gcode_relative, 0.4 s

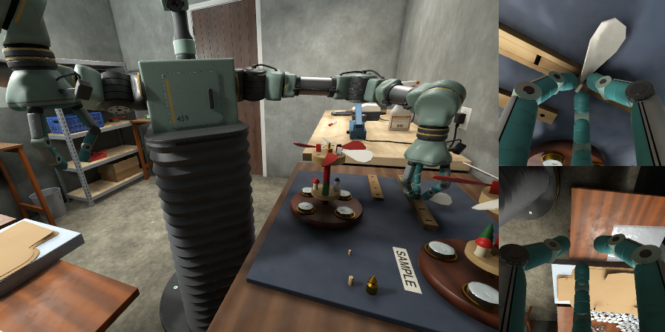R 350 -268 243, 0 0 -100, 41 -91 0, 31, tips 0 -23 146, 20 12 147, -20 12 146. L 472 514 48, 0 0 -100, 94 33 0, 13, tips 0 15 146, 13 -7 147, -13 -7 146. Base. Camera 832 -74 352, -89 29 -35, 33 94 -6

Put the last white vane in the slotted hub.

T1 G91 G1 X0.0 Y0.0 Z0.0 A0.0 B0.0 C0.0 S30.4
T2 G91 G1 X0.0 Y0.0 Z0.0 A0.0 B0.0 C0.0 S0.3
T2 M100 (thumb) 0.0 -4.4 0.5
T2 M100 (index) -2.2 1.3 -0.1
T2 M100 (middle) 1.6 1.8 0.3
